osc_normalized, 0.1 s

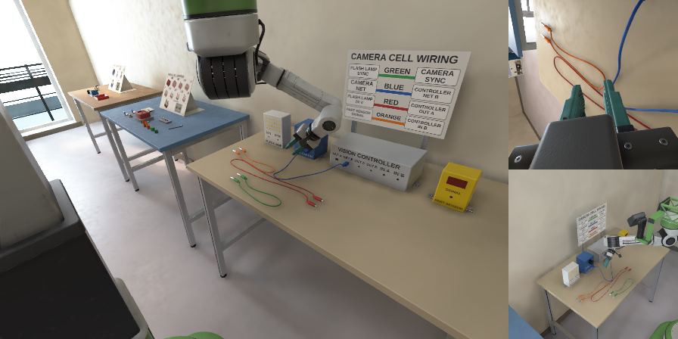R 737 172 112, -9 72 -69, 36 -63 -69, 28. Base. Camera -10 -462 595, 55 66 -51, 73 -68 -8

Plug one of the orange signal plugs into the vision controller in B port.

[-0.008, 0.109, -0.003, -0.044, -0.052, 0.088, 0.41, 0.000, 0.000, 0.000]
